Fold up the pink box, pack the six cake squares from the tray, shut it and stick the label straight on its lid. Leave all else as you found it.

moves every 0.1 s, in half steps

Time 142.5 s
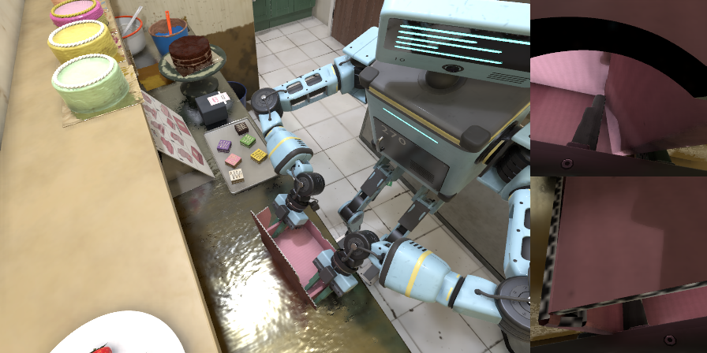C552 R496711354447577466553499415009e497653443 L522710308444576467551501414026e611644281

L506502486
L504502491
L501500497
L501498497499500498500
hold
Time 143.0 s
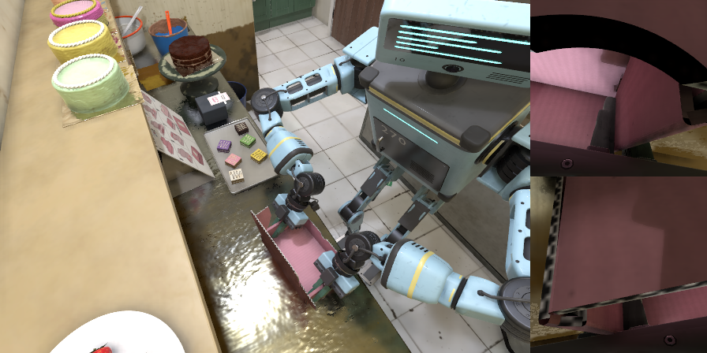C552 R496711354447577466552499415009e497653443 L523709307444576466552500415009e612644281

L501498497
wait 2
L501504497500502500508
L501510497
L501514497
L501520497
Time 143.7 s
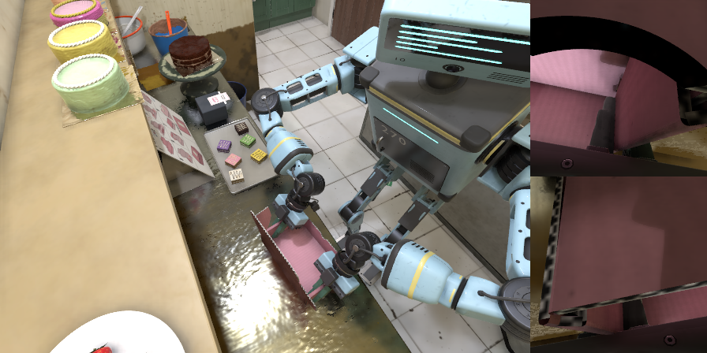C552 R496711354446577466552499415009e497653443 L523710307444575466552500415009e612644280

L501526497500502500508
L502528499
L502528499
L501528497
L501528497
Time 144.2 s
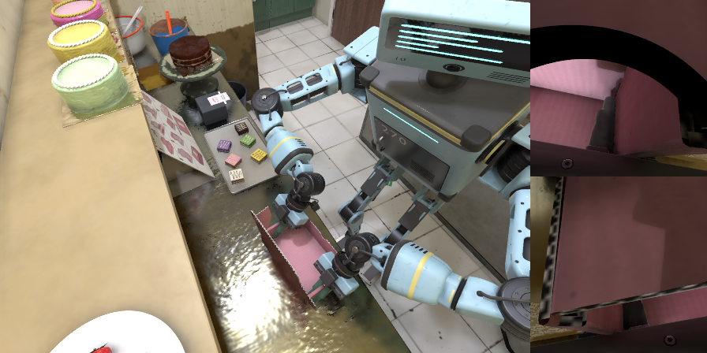C552 R496711354446577466552499415009e497653443 L523711307444576466552500415010e612645281

hold
hold
L501526497
hold
R497504499498500501515 L501524497498502501514
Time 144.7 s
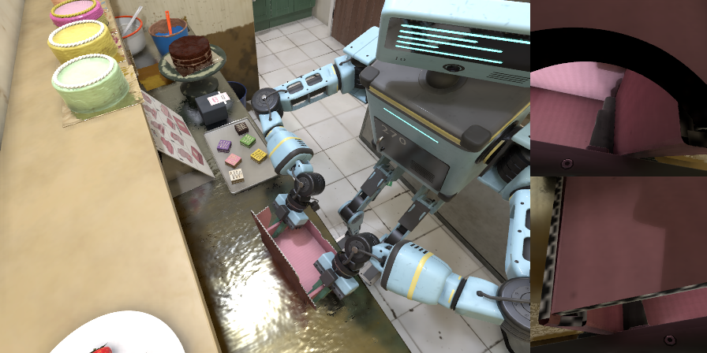C552 R496711354446577466552499415009e497653443 L523711307445576467552500415010e612645281

R497502499 L501514497
R500500500500500500500 L499500498498500501500
L498494496499500503500e502494499
R500500500500500500505 L496494497498500505506e502494499
R500484500 L500482500e503486496
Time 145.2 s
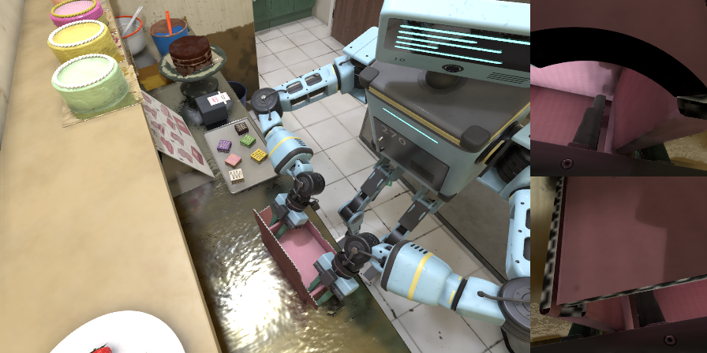C552 R496711354447578467552499415029e497653443 L523710306445577467552500415030e612644280

R500464500498500501504e494476501 L501464502500500500503e504480495
R501444502501500497500e492462502 L506446503503500496500e508468494
R502434504507500492500e492456502 L513438507506500490500e508458494
R500428513512500484500e491454509 L521436509508500485500e510452493
R495426525516498478500e491450521 L525432509511502483500e514452492
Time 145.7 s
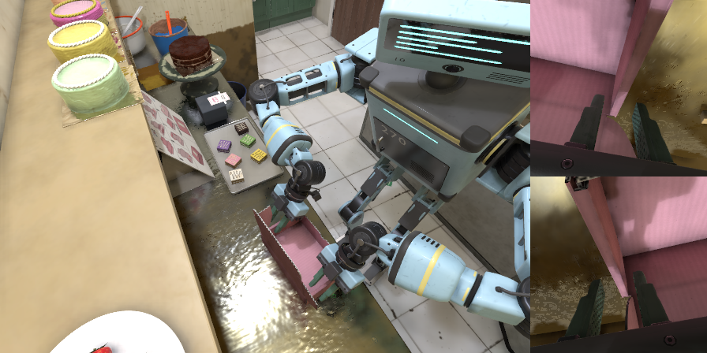C552 R497696356452582470552499415033e495644444 L526697308450581469552500415033e614635279

R480442556521492471500e487456552 L535446497508520485500e542460485
R464462590525484466507e489466585 L542464480504542486500
R459482615522482470500e494480608 L553478467501558488500
R465492625518484474511e502486614 L558476460501564488500
R476504629511488483500 L564480459501566488500
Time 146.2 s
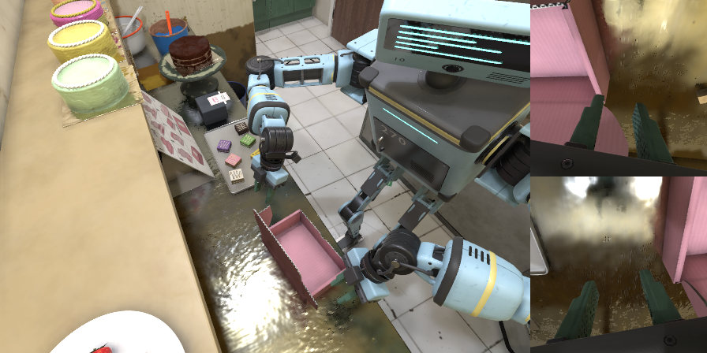C552 R489687380478596482563500422048e493636466 L538687302453588491515498401033e633627273

R485508626507490492508 L562478458499566489497e584488492
R491518627504492495500 L560482459499564489500e571490496
R490518630503492496508 L560482459501564488500
R490520634503492496500 L555484466501556488500
R491518632503492496506 L543488475500544491500
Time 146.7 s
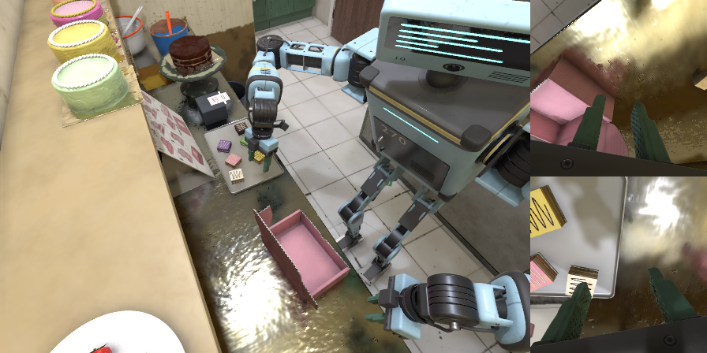C552 R486691414484597484569500428064e503636500 L554681292464592516459500409030e651626272

R493518619504494498500 L526492484500526496500
R494520603502494499500 L510500493499510498500
R495528571501496497500 L502502499
R498532535
R498528510
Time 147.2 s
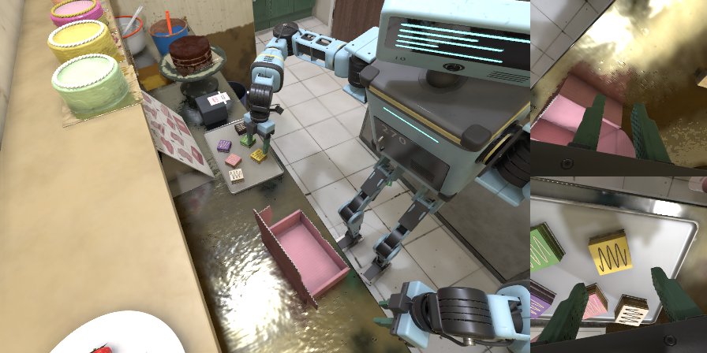C552 R484696437486598484572499431070e517635518 L557680290468593520449500414030e653626272

hold
hold
hold
R503520505501498502500
R505542509
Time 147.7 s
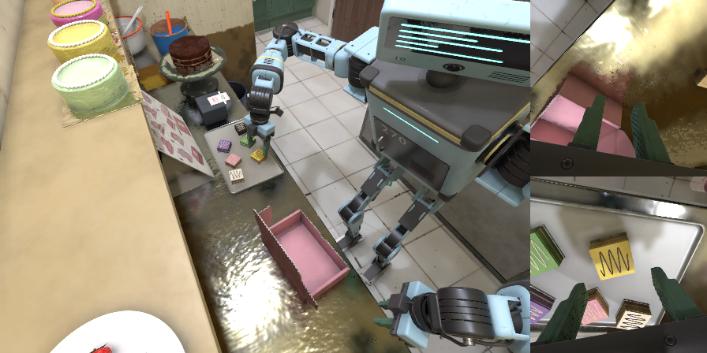C552 R484700438486598485573500431070e517636518 L557680290468593519449500414030e653626272

R505548509501498502500
R503544505
R502538504
R500530500
R500518500
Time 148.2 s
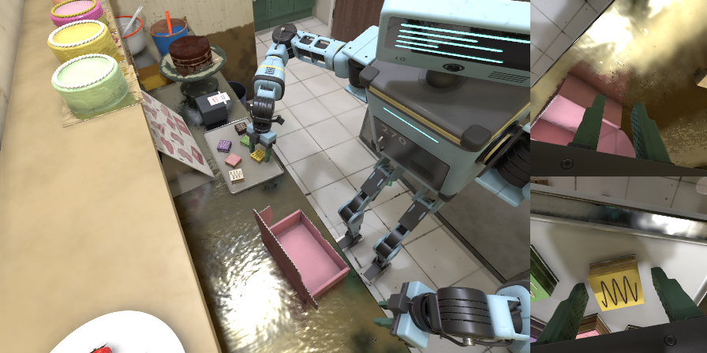C552 R485711439485598485573501432070e517638518 L557680290468593519449500414030e653626272

hold
hold
R500500500500500500497
R500500500500500500496
hold
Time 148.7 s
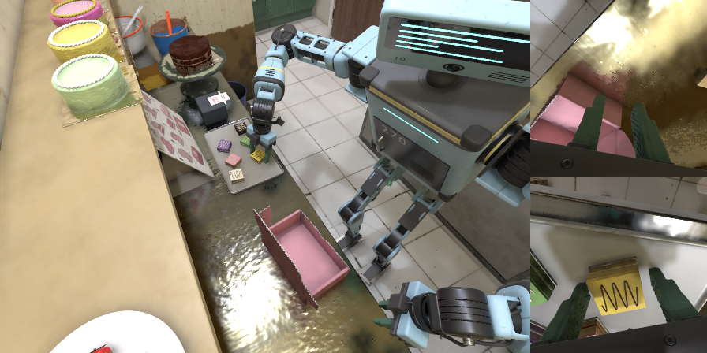C552 R485712439485598485573501432066e517638518 L557680290468593519449500414030e653626272

R500500500500500500497
hold
R500500500500500500497
hold
R500500500500500500497
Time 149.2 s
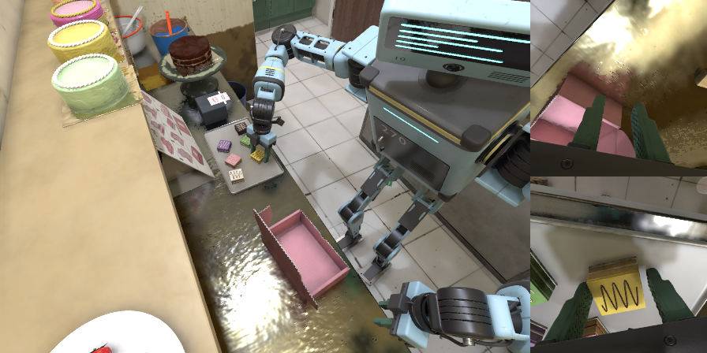C552 R485712439485598485573501432060e517638518 L557680290468593519449500414030e653626272

hold
R500500500500500500497
hold
R500500500500500500497
hold
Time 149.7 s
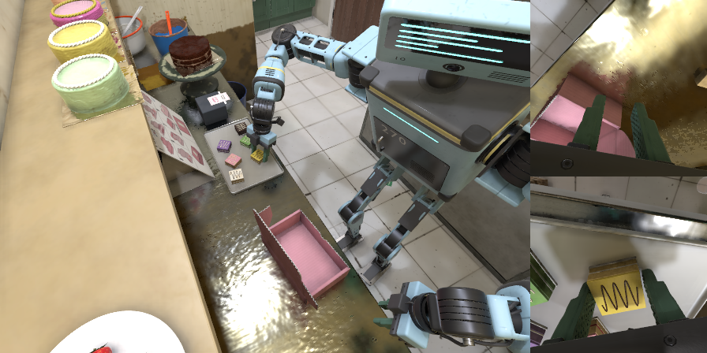C552 R485712439485598485573501432051e517638518 L557680290468593519449500414030e653626272

R500500500500500500497
hold
R500500500500500500497
hold
hold
R500500500500500500497
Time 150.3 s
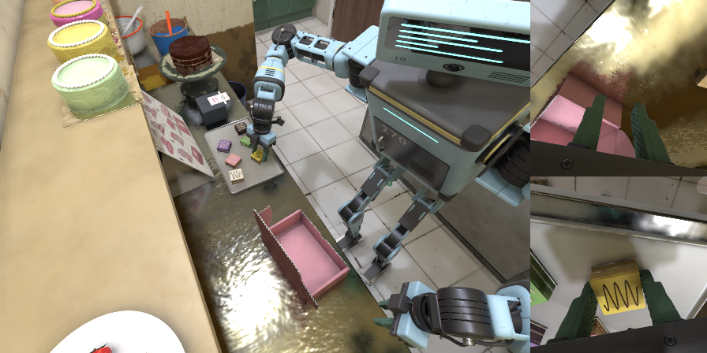C552 R485712439485598485573501432046e517638518 L557680290468593519449500414030e653626272

hold
hold
R500500500500500500497
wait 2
R500502500500500500497
R500498500
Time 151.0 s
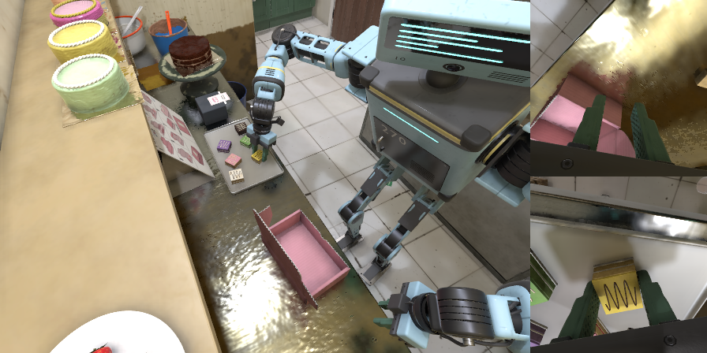C552 R485712439485598485573501432041e517638518 L557680290468593519449500414030e653626272

R500480500
R499454498
R502428495
R505414484
R513424452500502500500
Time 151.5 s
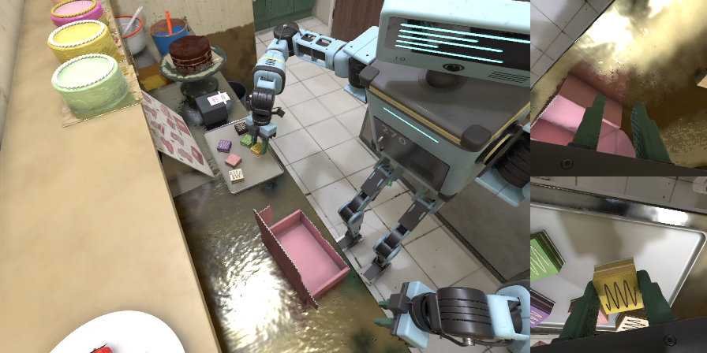C552 R485701438485598485573501432041e518635519 L557680290468593519449500414030e653626272

R524448417500506500500e446496441
R533476392502508499500
R535492379502508499500
R540502375500508500500
R540502375498508501500e443506367
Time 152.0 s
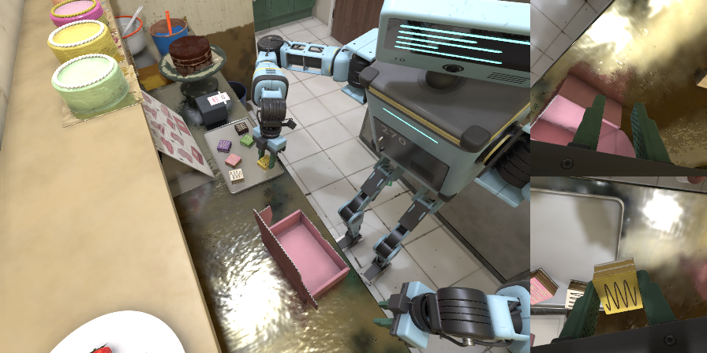C552 R493691413485598486569501428041e501637494 L557680290468593519449500414030e653626272

R540502375500508500500e454502366 L500500500
R540500375500508500500e467504361
R540500375500508500500e480506361
R538500376498506501500e493504363
R540502375498506501500e505504366
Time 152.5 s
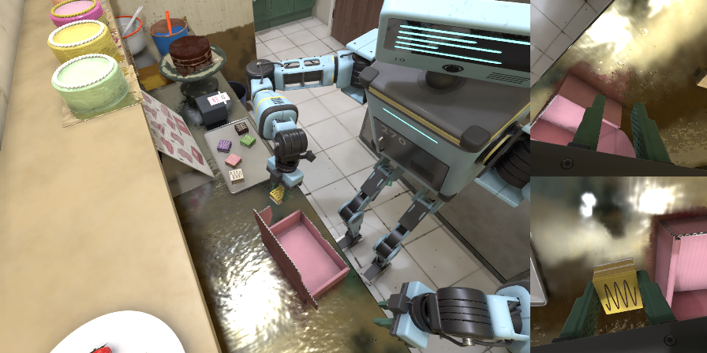C552 R504691376484598488563501422041e493638457 L557680290468593519449500414030e653626272

R540502375498508501500e518504368
R539500373498508501500e530502369
R537502374498508501500e538502376
R537502374498508501500e549500379
R538500376498508501500e560500384
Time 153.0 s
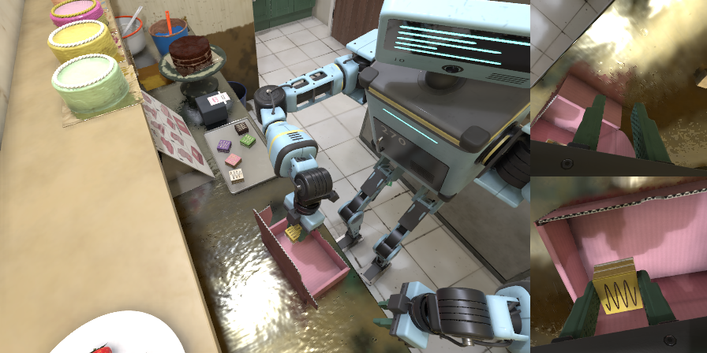C552 R515692342483598489556501417041e501638422 L557680290468593519449500414030e653626272

R535500384498506501500e568500394
R528506399497506499500e566502411
R513528427
R501550454498502501500
R493558479
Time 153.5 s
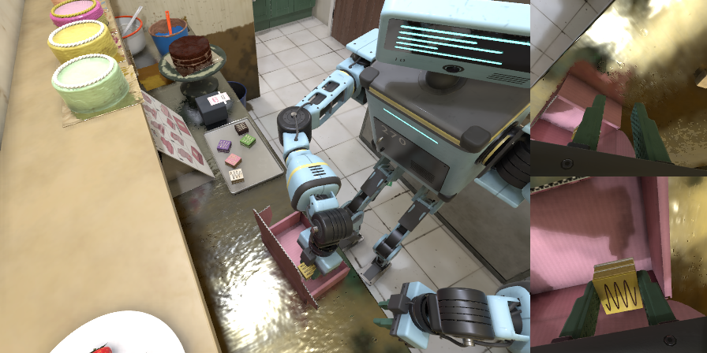C552 R522696320483598490552500415041e517641401 L557680290468593519449500414030e653626272

R491556491
R492548498
R496542500
R498536501
R498530501500500500512
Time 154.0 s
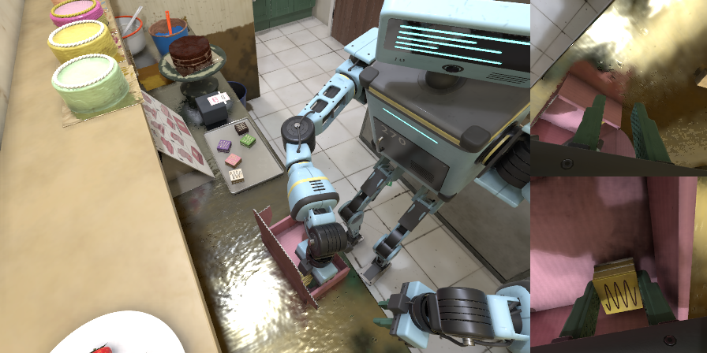C552 R520709318483598489552500415041e519648400 L557680290468593519449500414030e653626272

R500516500
R500506500
hold
hold
hold
R498472501
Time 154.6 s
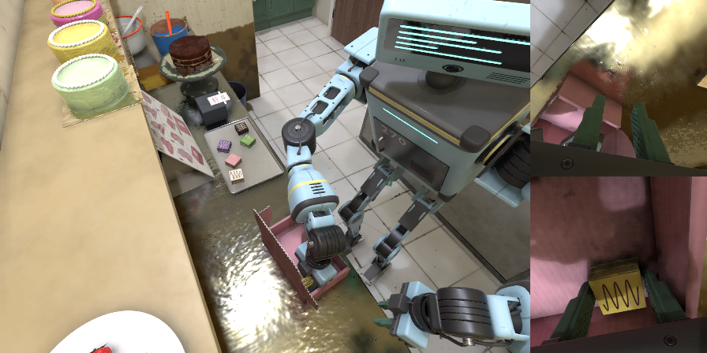C552 R520712318483598489552500415053e520649400 L557680290468593519449500414030e653626272

R499440503498500501500e486462503
R504418507
R508416519500498500500
R496438552502496499500
R476466590502494499503
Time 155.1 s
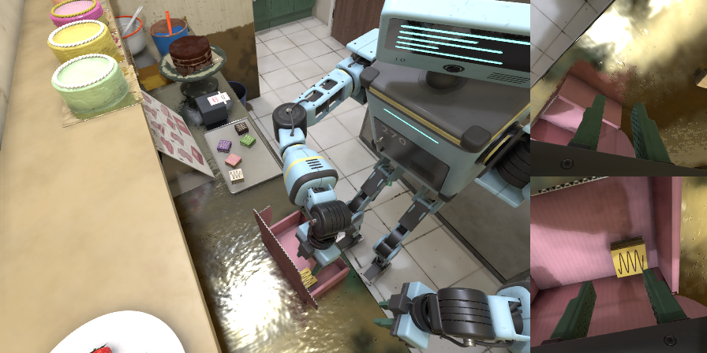C552 R521694323482598488554500416053e513640405 L557680290468593519449500414030e653626272

R460488616502492499500e425492606
R455498628500490500504e429492622
R453504634502490499500e438498630
R453506634502490499500e452502635
R453504634502490499500e463502640
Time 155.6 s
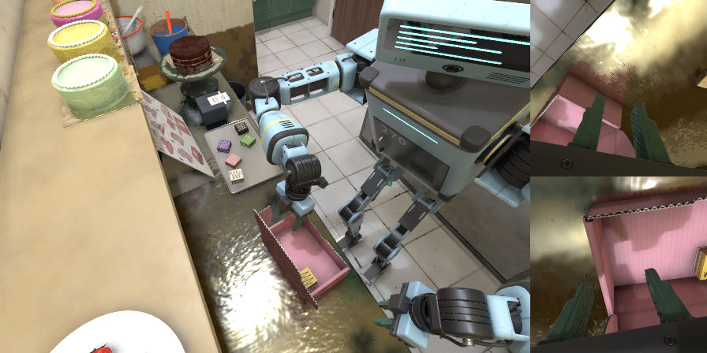C552 R508692359482597486562500421058e496639437 L557680290468593519449500414030e653626272

R453504634501490497503e477498644
R454506635501492497500
R453504634502492499500
R452504632502490499500
R452504632502490499504
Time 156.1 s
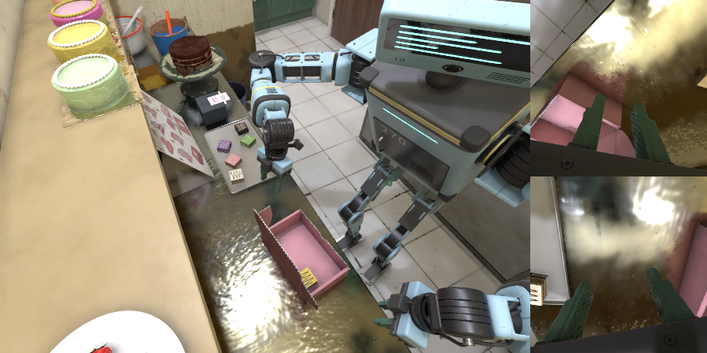C552 R495693395484598485568500427065e495639476 L557680290468593519449500414030e653626272

R454504631502490499500e543488636
R454504631502490499500e555484634
R454502631500490500500
R454502631500492500504
R452502630500492500500
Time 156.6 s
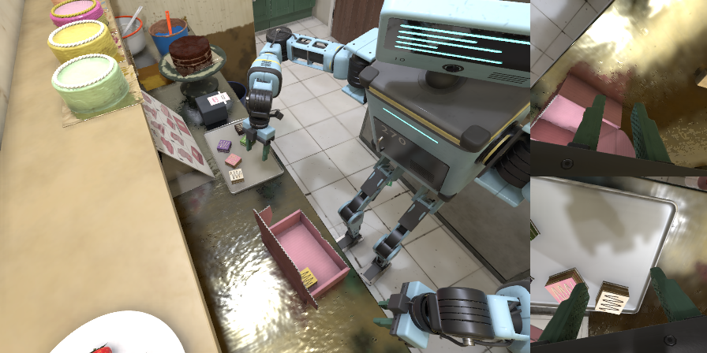C552 R483694430486598484574500433069e510636511 L557680290468593519449500414030e653626272

R453504629500490500500
R456504621502490499500
R460504608500490500500
R471516577
R483528545501498502500
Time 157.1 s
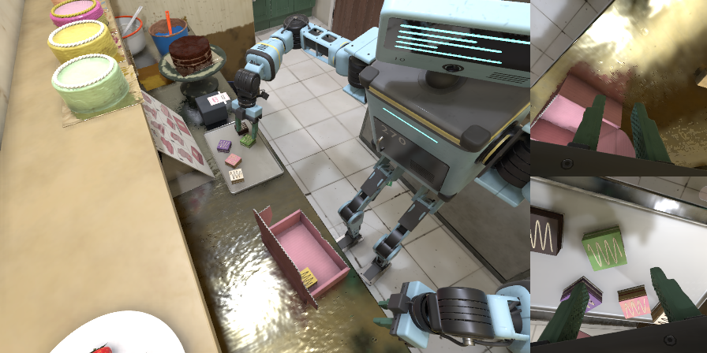C552 R473696457487598482579499439069e527633527 L557680290468593519449500414030e653626272

R494522519
hold
hold
R500500500
R500504500
R503520505502500499500
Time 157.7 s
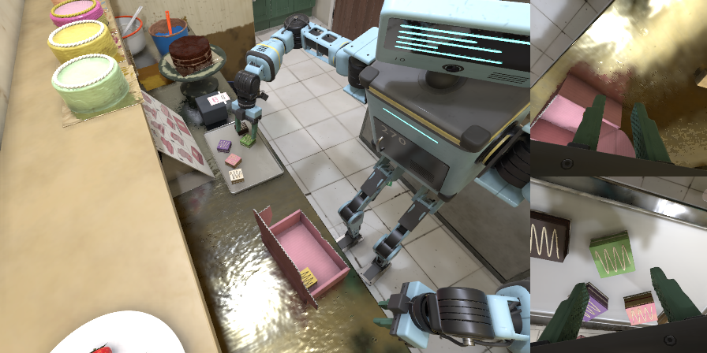C552 R472699459487598483579500439069e528633527 L557680290468593519449500414030e653626272

R505540509
R503548510
R503544505
R502538504
R501530502
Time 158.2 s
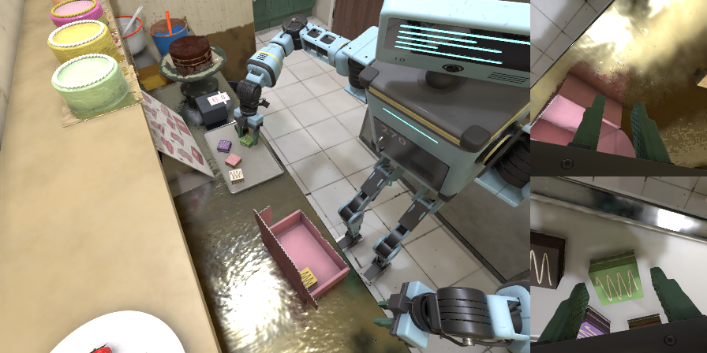C552 R473710461487598484579500439069e527634527 L557680290468593519449500414030e653626272

R500518500
hold
hold
R500500500500500500497
R500500500500500500496
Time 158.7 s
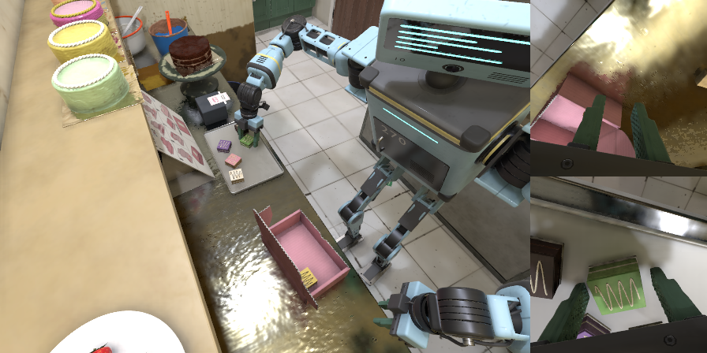C552 R473712461487598484579500439066e527634526 L557680290468593519449500414030e653626272

hold
R500500500500500500497
hold
R500500500500500500497
hold
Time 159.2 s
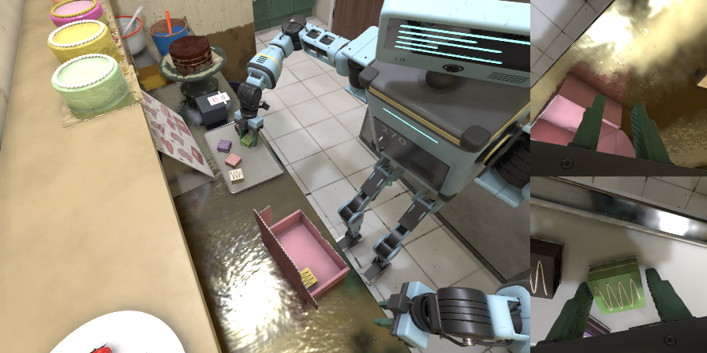C552 R473712461487598484579500439059e527634526 L557680290468593519449500414030e653626272

R500500500500500500497
hold
R500500500500500500497
hold
R500500500500500500497
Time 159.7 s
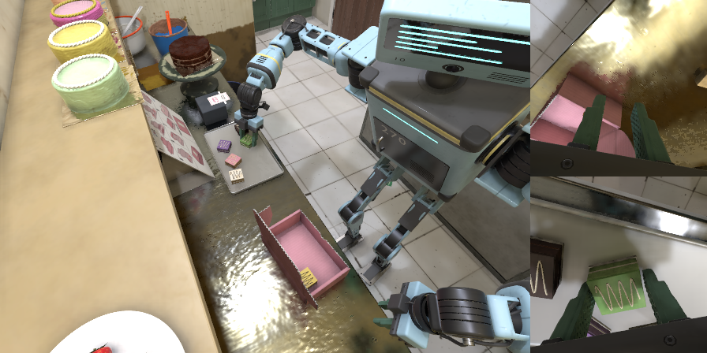C552 R473712461487598484579500439053e527634526 L557680290468593519449500414030e653626272

hold
R500500500500500500497
hold
hold
R500500500500500500497
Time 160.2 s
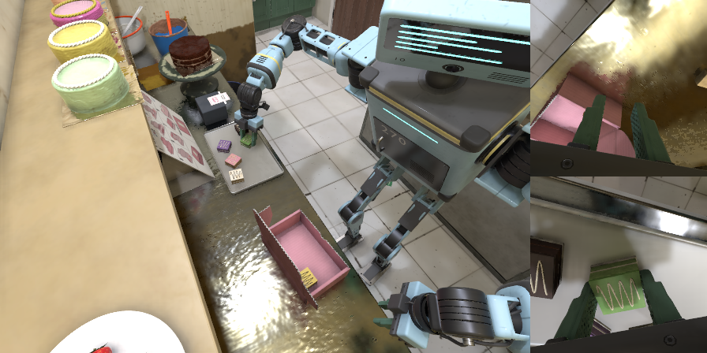C552 R473712461487598484579500439046e527634526 L557680290468593519449500414030e653626272

hold
hold
R500500500500500500497
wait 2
R500476500
R499450498500500500497
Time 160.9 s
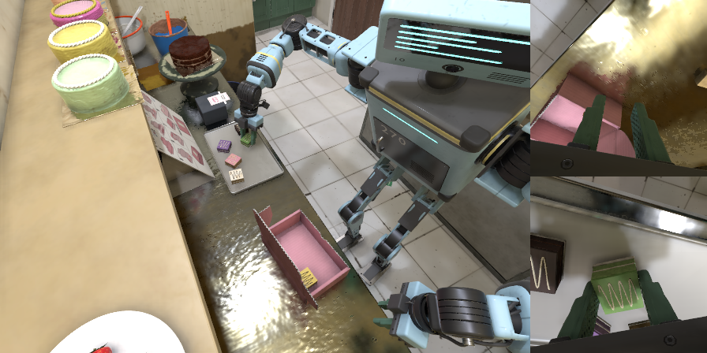C552 R473709461487598484579500439042e527634527 L557680290468593519449500414030e653626272

R501422493500500500496
R508412482
R523426449500504500500
R535452413500508500500
R546476387501510497500
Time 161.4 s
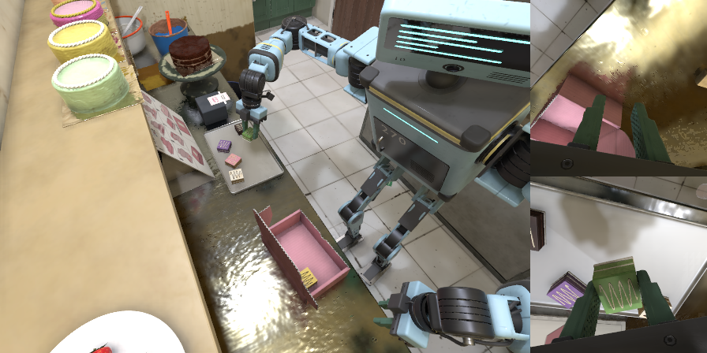C552 R479691447486598484577500436040e525633525 L557680290468593519449500414030e653626272

R552492377501510497500e426512438
R556502375500508500500e423508419
R554500376501508502500e422508405
R555502378500510500500e426510390
R556502375499510498500e432508380
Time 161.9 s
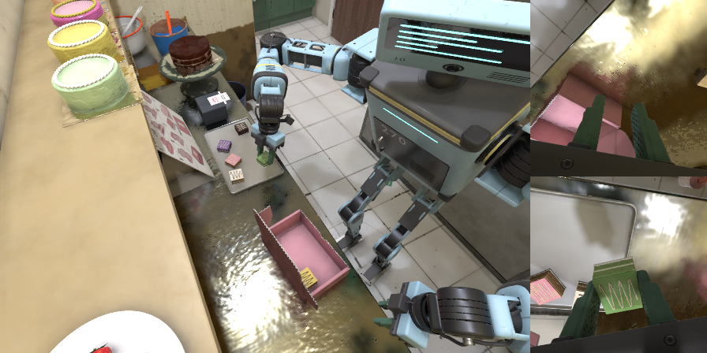C552 R493691414485598486571501429040e505636502 L557680290468593519449500414030e653626272

R553502374500510500500e439508374
R553502374498510501500e452508363
R554502376498510501500e466508360
R554500376500510500500e479506355
R554500376500508500500e493504354
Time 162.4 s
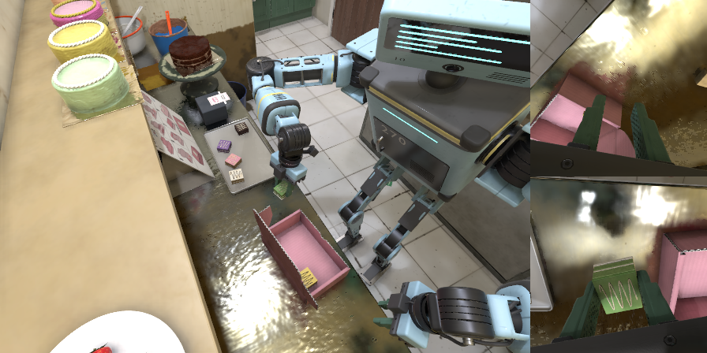C552 R508692380484598488564500423040e493638465 L557680290468593519449500414030e653626272

R554502376500508500500e507508356
R554500376498510501500e519504361
R555500373498510501500e530502366
R553500374498508501500e543502368
R554500376498508501500e554500376
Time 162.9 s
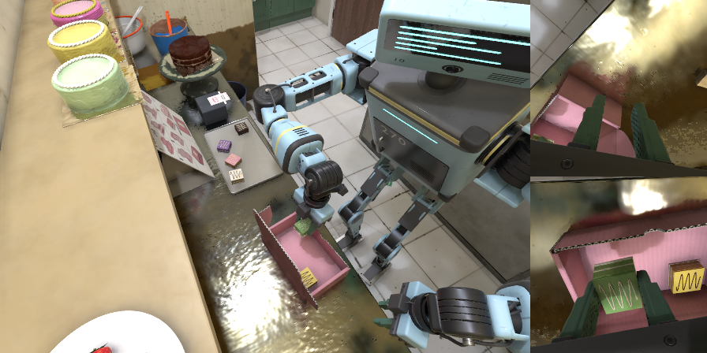C552 R522692347483598489557501418040e499639427 L557680290468593519449500414030e653626272

R551502382498508501500e563500385
R545504392498508501500e565502402
R533524421498506501500e554512431
R522546452e536524458
R509556479e518530483
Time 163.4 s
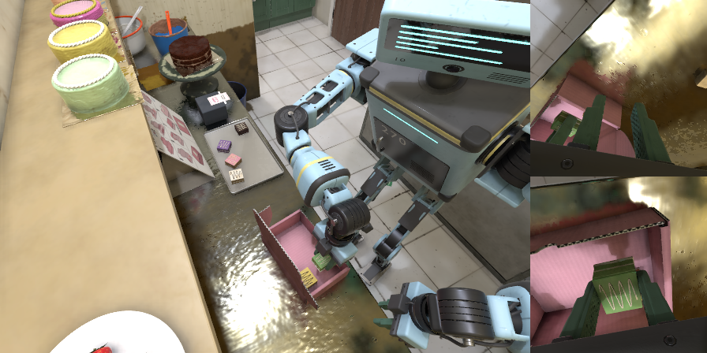C552 R532697326482598490552501415040e514641404 L557680290468593519449500414030e653626272

R502560495497500499500e507532496
R498552501
R499546503
R500534500
R500530500500500500512
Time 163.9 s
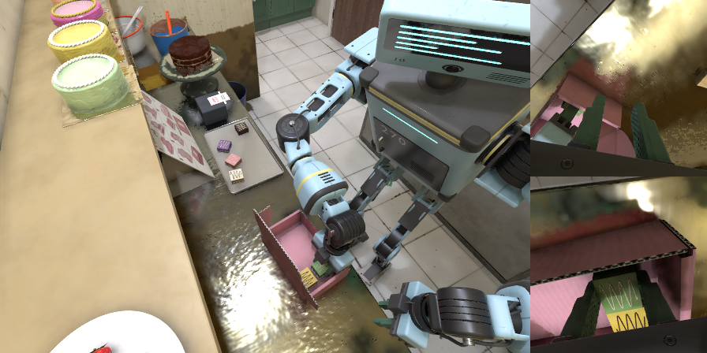C552 R532711325483598489552500415040e516648404 L557680290468593519449500414030e653626272

R500518500
hold
hold
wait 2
R500472500501500502500
R501444502
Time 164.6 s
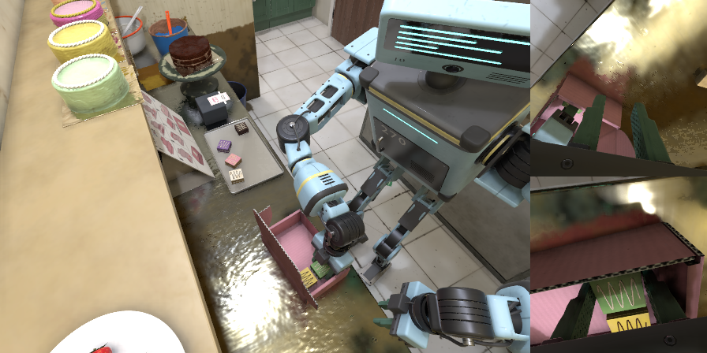C552 R532712325483598489552500415052e516649403 L557680290468593519449500414030e653626272

R501422502
R497420506e488454504
R483434536e469458530
R469458569500502500503e449476561
R455482599e436492588
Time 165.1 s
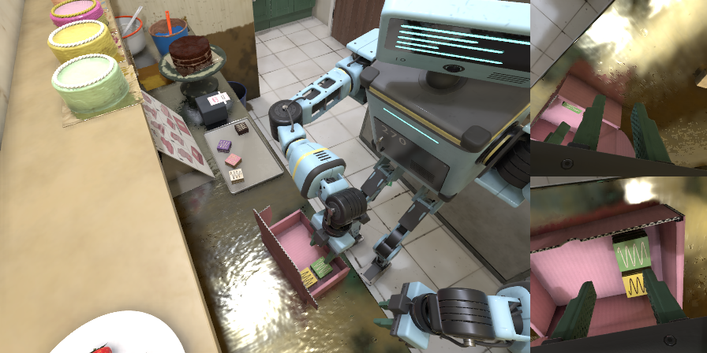C552 R530693331482598489552500415052e509639410 L557680289468593519449500414030e653626272

R448496616502502499500e437500606
R446502624502504499500e442502617
R449504625502504499503e452500623
R449504625502504499500e460498630
R448502623
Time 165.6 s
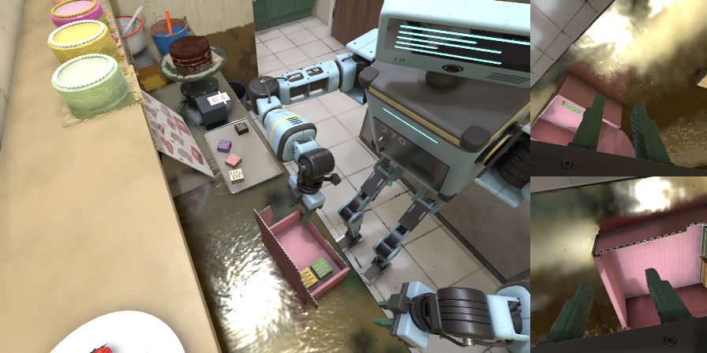C552 R515692365481598489550500413058e495639441 L557680290468593519449500414030e653626272

R448504623502504499500
R448504623501504497503
R448504623
R448502623502502499500e522490638
R448502623502504499500e534486636
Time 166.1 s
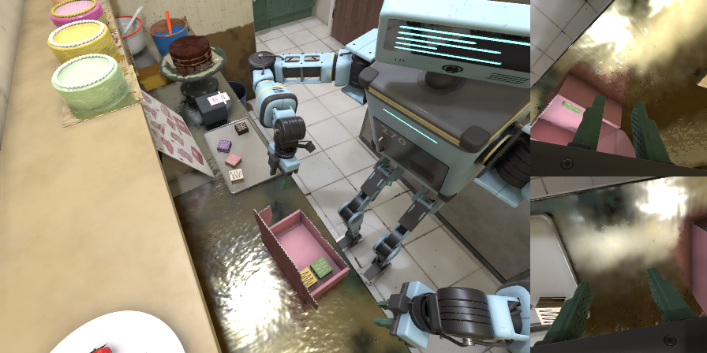C552 R503693394482598490548500412061e495638479 L557680290468593519449500414030e653626272

R448502623500504500503e547486631
R447504621
R447502621500502500500
R447502621502504499500
R447502621502504499503
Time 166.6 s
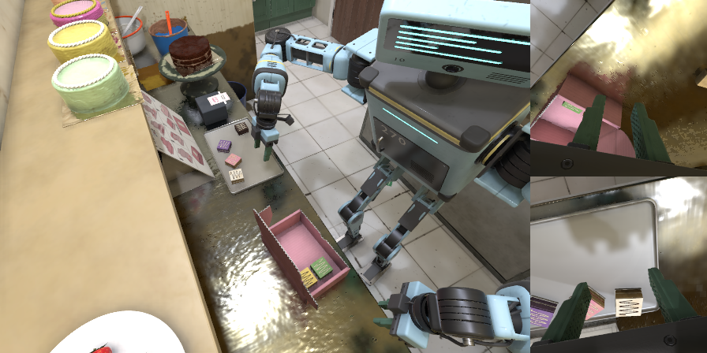C552 R487693431482598490545500411064e511636512 L557680290468593519449500414030e653626272

R447502621501504502500
R447502621501504502500
R447500621500504500500
R446500620500504500503
R451502612e547496534
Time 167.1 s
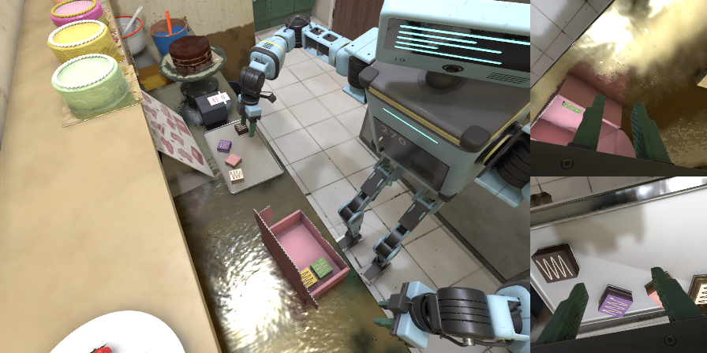C552 R474694460481598491542500409070e530632529 L557680290468593519449500414030e653626272

R457506598501502502500e537500523
R470516568
R483526541
R492520518
hold
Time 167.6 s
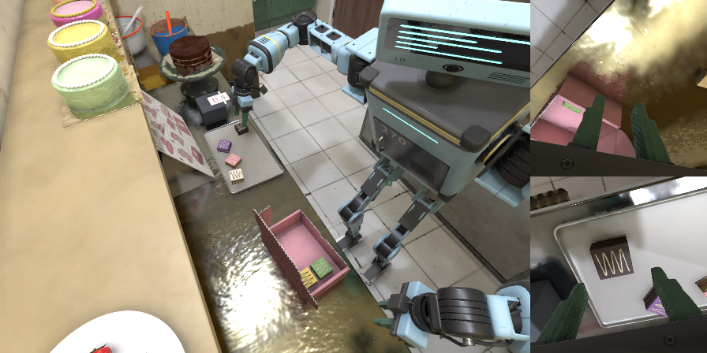C552 R466698479481598491541500409070e536632532 L557680290468593519449500414030e653626272

hold
hold
R501524502
R500546504499500498500
R500552504
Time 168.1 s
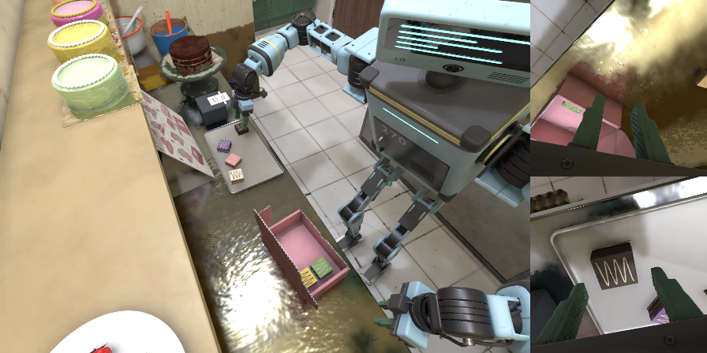C552 R466704480481598491541500409070e535632532 L557680290468593519449500414030e653626272

R499546503
R500540500
R500532500
R500518500
hold
